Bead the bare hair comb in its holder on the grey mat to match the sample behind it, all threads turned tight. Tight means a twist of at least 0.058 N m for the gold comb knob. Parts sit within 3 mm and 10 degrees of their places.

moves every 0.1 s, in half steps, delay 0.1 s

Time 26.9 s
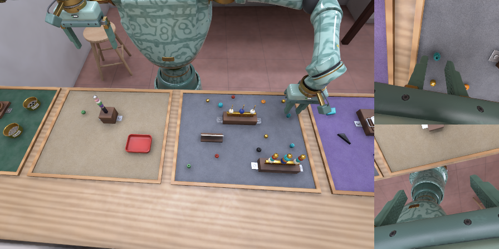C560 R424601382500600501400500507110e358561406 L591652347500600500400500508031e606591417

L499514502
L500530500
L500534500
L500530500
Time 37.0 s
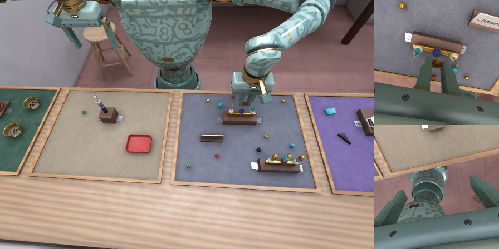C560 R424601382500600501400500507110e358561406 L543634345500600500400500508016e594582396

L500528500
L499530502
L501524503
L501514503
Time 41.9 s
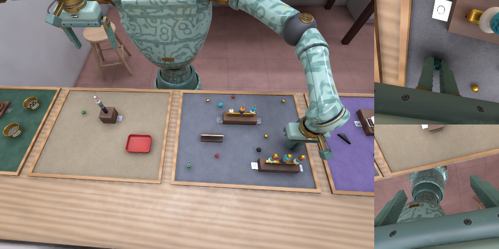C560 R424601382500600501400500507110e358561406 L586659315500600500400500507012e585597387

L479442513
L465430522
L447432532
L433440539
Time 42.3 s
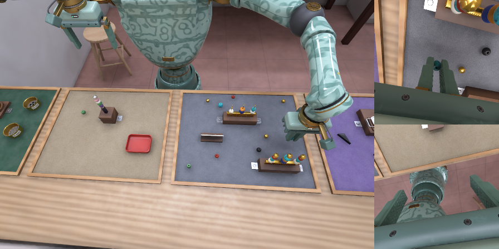C560 R424601382500600501400500507110e358561406 L580647319501600499400501507012e588591390

L425450544
L421458547
L419466548
L416470549501500503500
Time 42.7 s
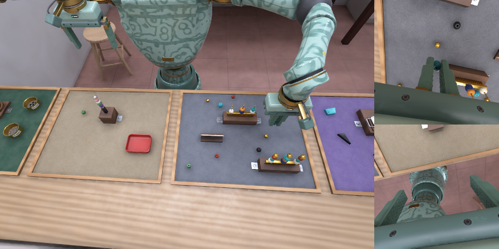C560 R424601382500600501400500507110e358561406 L563636328501600499400501508012e592586394

L416474549
L416478549
L419482548
L425484544
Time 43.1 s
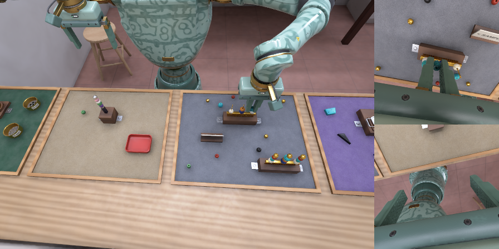C560 R424601382500600501400500507110e358561406 L545631339500600499400500508012e592582394

L442488534
L462492523
L480496511
hold
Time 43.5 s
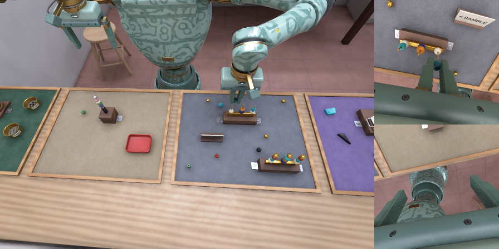C560 R424601382500600501400500507110e358561406 L534629345500600500400500508012e589579392

L499500502
hold
hold
L500510500
L501520503
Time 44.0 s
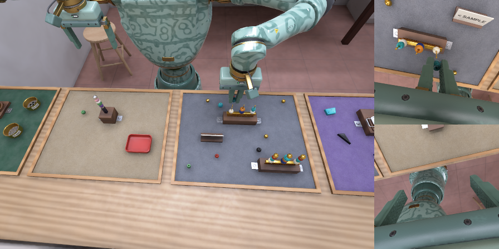C560 R424601382500600501400500507110e358561406 L534629345500600500400500508012e589579392

L501522503
L500520500
L500516500
L499516502
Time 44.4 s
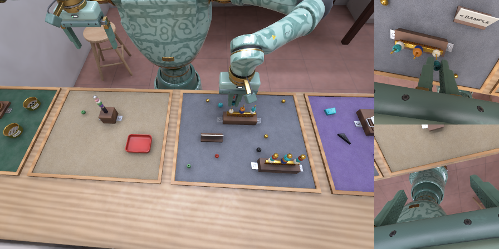C560 R424601382500600501400500507110e358561406 L534634345500600500400500508012e589581392

L499522502
L500528500
L499528502
L501524503
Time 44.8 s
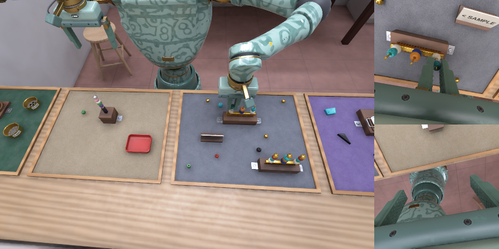C560 R424601382500600501400500507110e358561406 L534640345500600500400500508012e589584392

L501514503
hold
hold
L500500500500500500518
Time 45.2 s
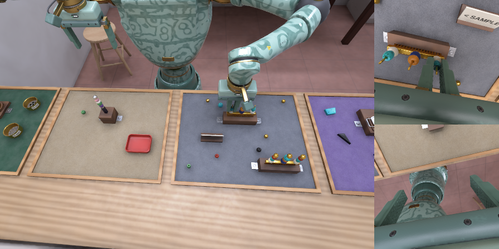C560 R424601382500600501400500507110e358561406 L534642345500600500400500508012e590586392

hold
hold
L499498502
L499494502
L500478500
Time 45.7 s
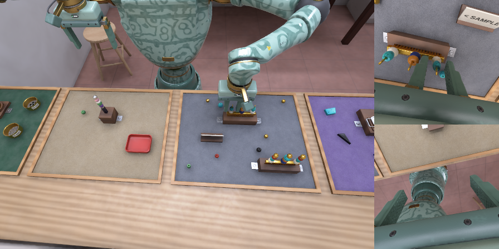C560 R424601382500600501400500507110e358561406 L534643345500600500400500508030e590586392

L499460497
L495436487
L489424474
L478446449
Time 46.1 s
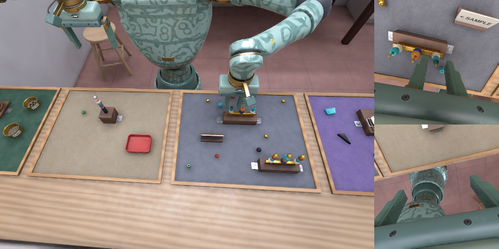C560 R424601382500600501400500507110e358561406 L534634344500600500400500508030e589582391

L471484426
L468522417
L468550421
L469564426
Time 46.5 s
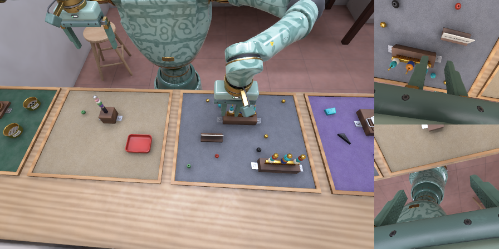C560 R424601382500600501400500507110e358561406 L528629330500600501400500508030e577579382

L470568428
L474570434
L477568442
L484556461
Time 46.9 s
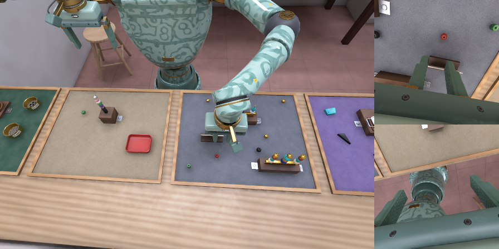C560 R424601382500600501400500507110e358561406 L521643314499600501400499507030e562588373

L492540479496500498500
L497522492
L499506497
hold
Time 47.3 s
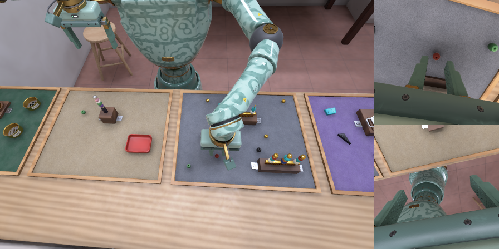C560 R424601382500600501400500507110e358561406 L519652308500600500400500507030e555593371

hold
L501516503
L500530504
L501534503
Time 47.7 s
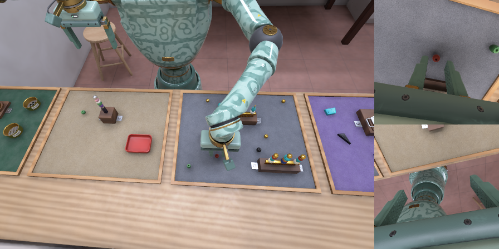C560 R424601382500600501400500507110e358561406 L519655308500600500400500507030e555594371

L502528501
L499516502
L499504502
hold
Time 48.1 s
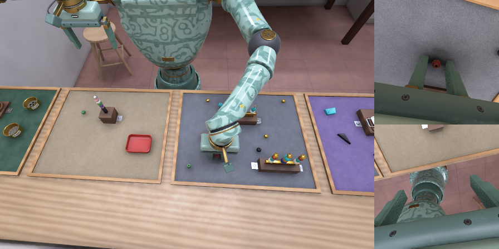C560 R424601382500600501400500507110e358561406 L519660308500600500400500507030e554597371

hold
L500498500500500500470
hold
hold
hold
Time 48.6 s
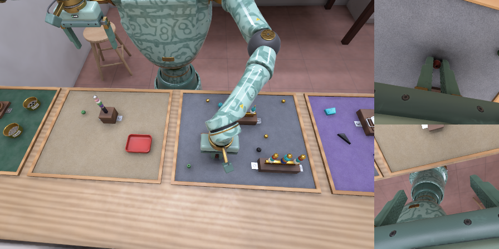C560 R424601382500600501400500507110e358561406 L519660308500600500400500507013e554597371

L501496503
L500480504e506482501
L503458508
L510436522
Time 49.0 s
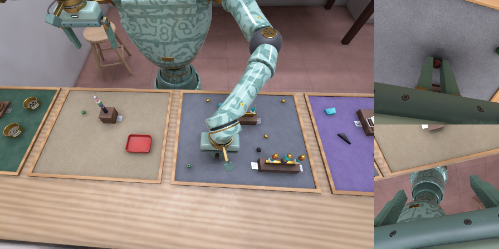C560 R424601382500600501400500507110e358561406 L519657309500600500400500507013e555596371

L516422539
L523424558
L529432574
L534444584
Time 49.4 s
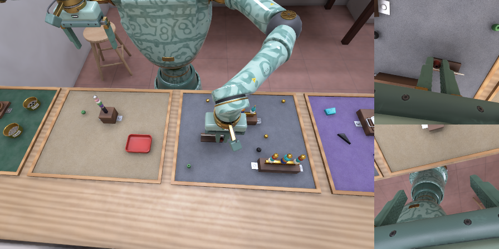C560 R424601382500600501400500507110e358561406 L523641318500600499400500508013e566587375

L536454589
L536462589504500502500
L532470583
L526478566
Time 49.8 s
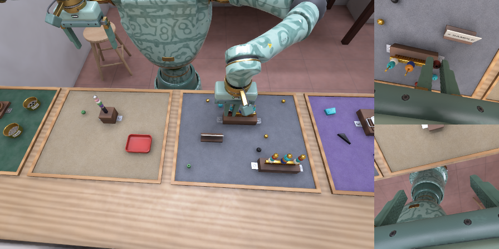C560 R424601382500600501400500507110e358561406 L531632337499600499400500508013e582581385

L518486545
L508494523
L503498508
hold
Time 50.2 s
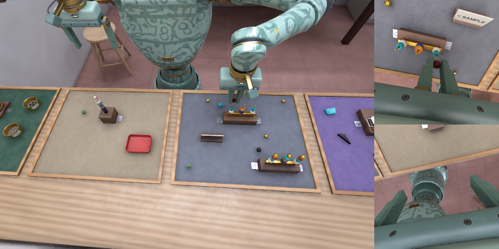C560 R424601382500600501400500507110e358561406 L534629345500600500400500508013e589579392

hold
L499510502
L499520502
L500520500
L500518500
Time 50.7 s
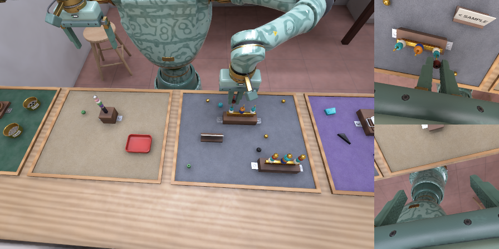C560 R424601382500600501400500507110e358561406 L534632345500600500400500508013e589580392

L501516503
L501514503
L499516502
L500520500
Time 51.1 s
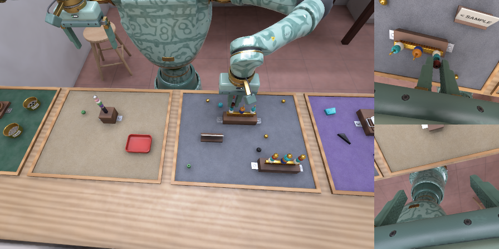C560 R424601382500600501400500507110e358561406 L534635345500600500400500508013e589582392

L500514500
hold
hold
L499500502500500500517
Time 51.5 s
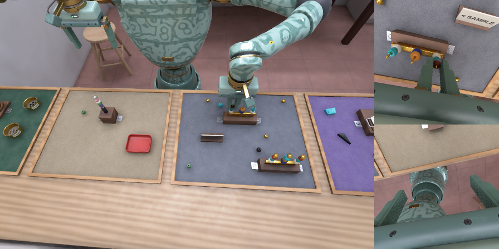C560 R424601382500600501400500507110e358561406 L534638345500600500400500508013e589583392

hold
hold
hold
L500490500
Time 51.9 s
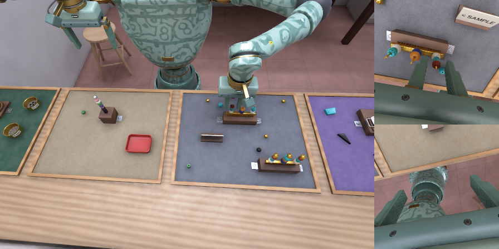C560 R424601382500600501400500507110e358561406 L534638345500600500400500508030e589583392

L500474500
L499454506
L496434514
L490452528
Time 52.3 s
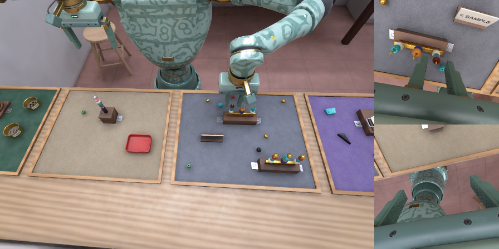C560 R424601382500600501400500507110e358561406 L534633346500600500400500508030e589581392

L481504549
L478550556
L481572550
L485578541
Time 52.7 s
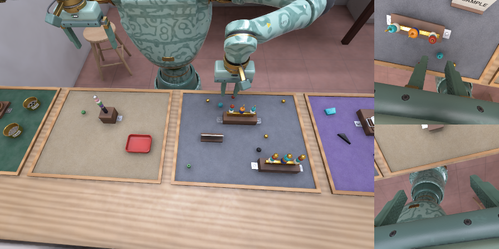C560 R424601382500600501400500507110e358561406 L530632354500600499400500508030e591579394

L489578530
L494566519
L497546512
L498526506
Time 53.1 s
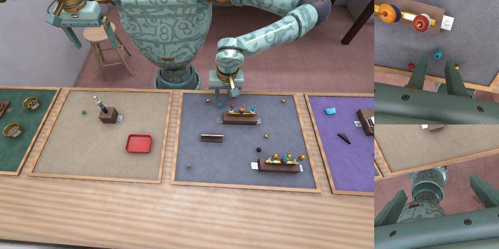C560 R424601382500600501400500507110e358561406 L528649361500600500400500508030e592587394

L499510502
hold
hold
hold
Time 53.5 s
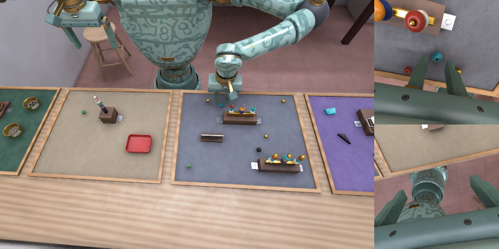C560 R424601382500600501400500507110e358561406 L528653362500600500400500508030e592589394

L500514500
L498530499
L497534501
L499530502
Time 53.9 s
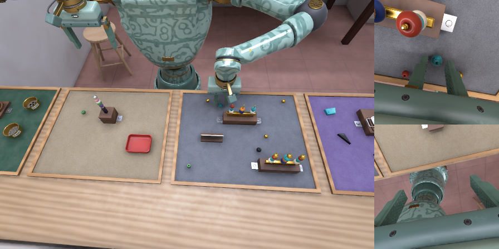C560 R424601382500600501400500507110e358561406 L527657361500600500400500508030e591591393

L502518501
L500504500
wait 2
L499498502500500500470
hold
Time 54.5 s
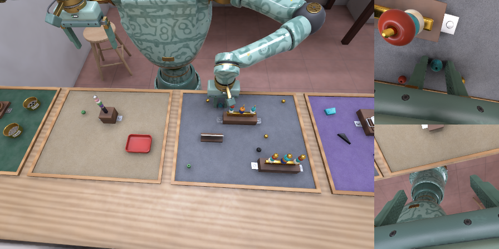C560 R424601382500600501400500507110e358561406 L527660361500600500400500508030e591593393

hold
L500500500
L500496500
L502480501
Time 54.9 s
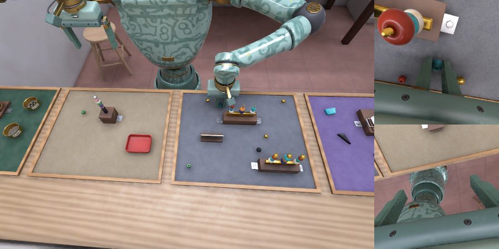C560 R424601382500600501400500507110e358561406 L527660361500600500400500508017e591593393

L503458499
L508430492
L515412485
L528408471
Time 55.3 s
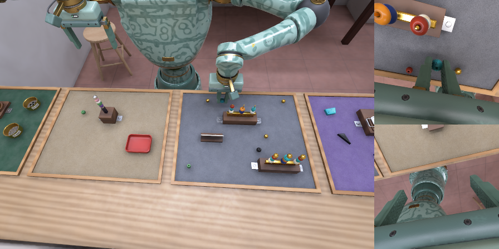C560 R424601382500600501400500507110e358561406 L529648360500600500400500508017e592589394

L538416457
L548434449
L554452445
L546470452
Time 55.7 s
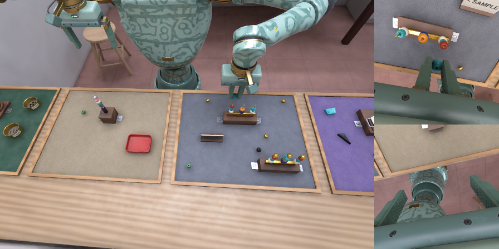C560 R424601382500600501400500507110e358561406 L538632351499600500400499508017e593581396

L531484468
L515494485
L504498495
L500500500
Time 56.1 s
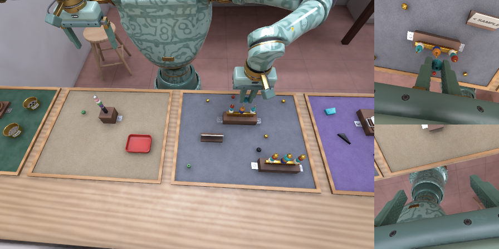C560 R424601382500600501400500507110e358561406 L544629344500600500400500508017e593580397

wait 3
L499500502
hold
L499500502
hold
hold
L501510503
L501520503
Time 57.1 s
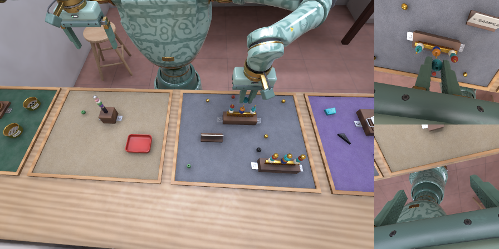C560 R424601382500600501400500507110e358561406 L543629345500600500400500508017e593580396

L500522500
L500518500
L499518502
L499520502
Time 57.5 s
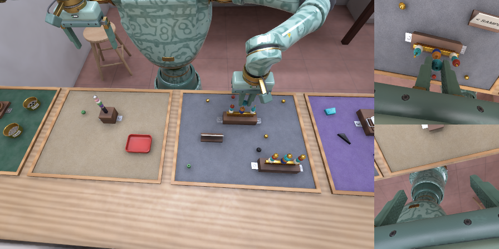C560 R424601382500600501400500507110e358561406 L543634345500600500400500508017e594582396

L499524502
L500524500
L499514502
hold
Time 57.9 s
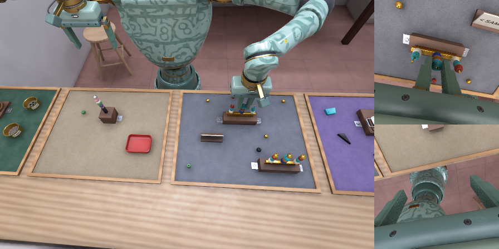C560 R424601382500600501400500507110e358561406 L543639345500600500400500508017e594584396

L499500502
hold
L500500500500500500513
hold
hold
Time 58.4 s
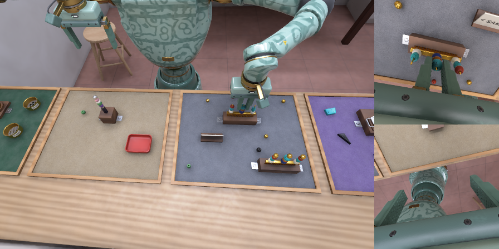C560 R424601382500600501400500507110e358561406 L544639345500600500400500508019e594585396

hold
L499496502
L499478502
L501456503
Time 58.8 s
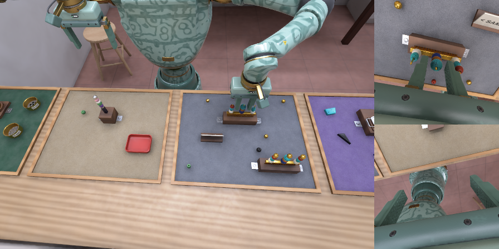C560 R424601382500600501400500507110e358561406 L543639345500600500400500508030e594585396

L501434513
L498428530
L495472557
L495526578
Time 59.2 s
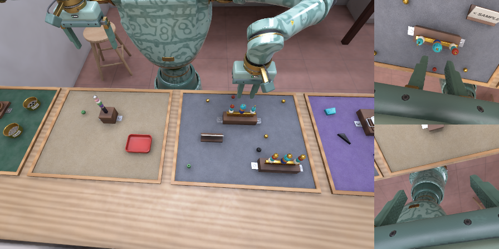C560 R424601382500600501400500507110e358561406 L543626352500600499400500508030e596579400

L497560584
L497572579
L496580566
L496580550
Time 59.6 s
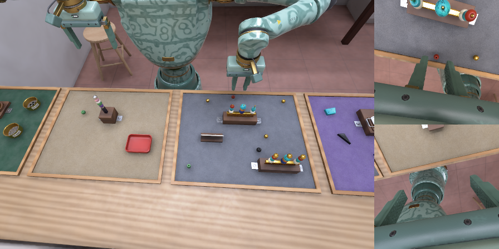C560 R424601382500600501400500507110e358561406 L542639366500600499400500508030e601584407

L497566532
L500546515
L500524504
L499506502
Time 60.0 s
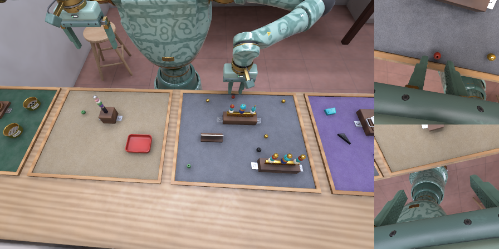C560 R424601382500600501400500507110e358561406 L542653372500600500400500507030e603589410

hold
hold
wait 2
L498514499
L498530499
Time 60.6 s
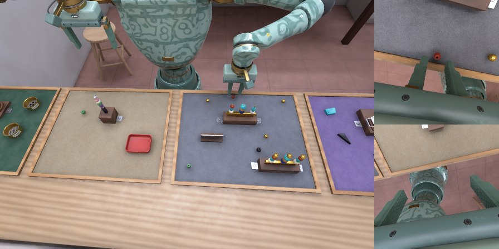C560 R424601382500600501400500507110e358561406 L542653372500600500400500508030e603590410

L500536500
L500530500
L500518500
hold
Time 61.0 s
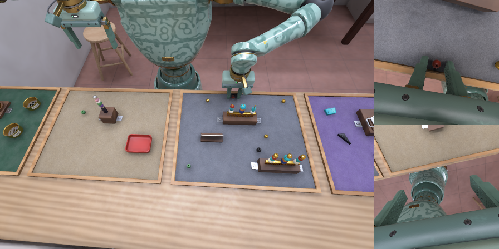C560 R424601382500600501400500507110e358561406 L542660371500600500400500507030e602592409

hold
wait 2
L499498502500500500470
hold
hold
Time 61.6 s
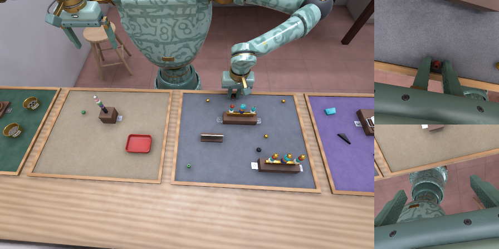C560 R424601382500600501400500507110e358561406 L542660371500600500400500507013e602593409

hold
L500496500
L501482498
L502466496
L505446489
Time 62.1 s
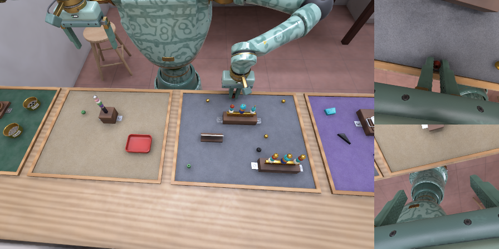C560 R424601382500600501400500507110e358561406 L542659371500600500400500508013e602592409

L509430478
L516426463
L522430449e492468488
L525438437
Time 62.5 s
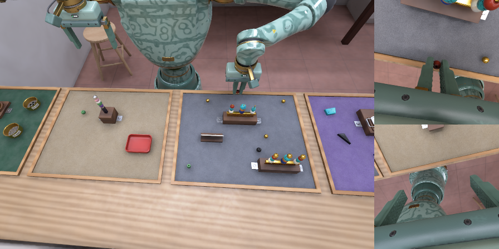C560 R424601382500600501400500507110e358561406 L544645366500600500400500508013e602587409

L527448431
L530458430
L528468436
L519478450
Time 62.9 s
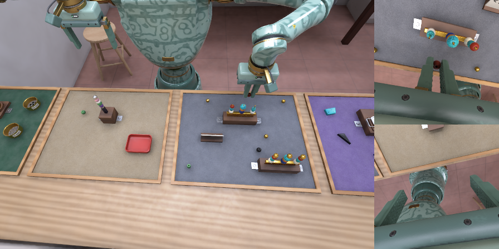C560 R424601382500600501400500507110e358561406 L550633352499600500400499508013e599582404

L514486467
L507492483
hold
hold
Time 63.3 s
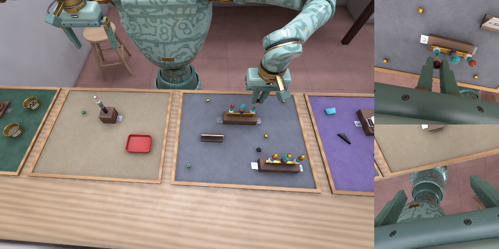C560 R424601382500600501400500507110e358561406 L553630344500600500400500508013e597581401

hold
L499510502
L500520504
L501520503
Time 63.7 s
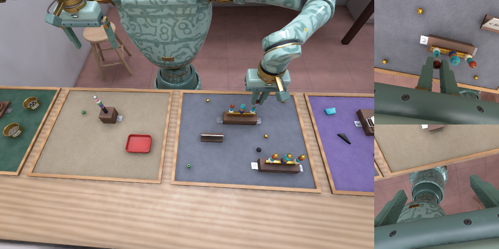C560 R424601382500600501400500507110e358561406 L553631344500600500400500508013e597581401

L499518502
L499516502
L500514500
L499520502
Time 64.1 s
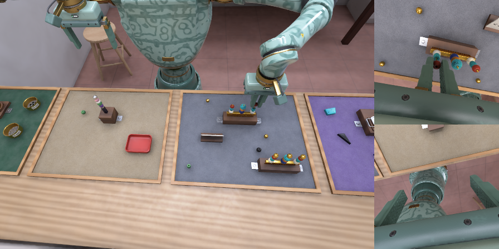C560 R424601382500600501400500507110e358561406 L553635344500600500400500508013e597583401

L499522502
L499512502
hold
hold
